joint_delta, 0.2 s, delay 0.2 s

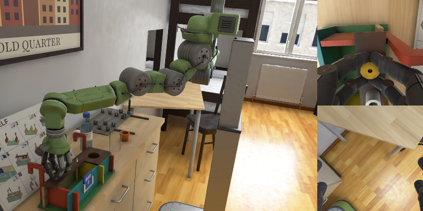R joints 91 -6 91 24 57 -112 85, 161 -721 226, 34 -28 -90, -71 -71 -5, 126, tips 18 -74 147, 18 74 147, -18 74 147, -18 -74 147. L joints 52 47 36 2 33 -103 156, 445 667 118, 0 -1 -100, 100 -6 0, 0, tips 18 7 148, 18 -8 147, -18 -10 147, -18 8 148. Torso joints 754. Base. Camera -92 1393 686, 24 -92 -32, -96 -28 9

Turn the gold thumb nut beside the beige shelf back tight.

R501501499500500500500500t500500500i500500500m500500500r500500500 L501494509499501498500500t500485491i500523487m500524487r500477486 B500500500
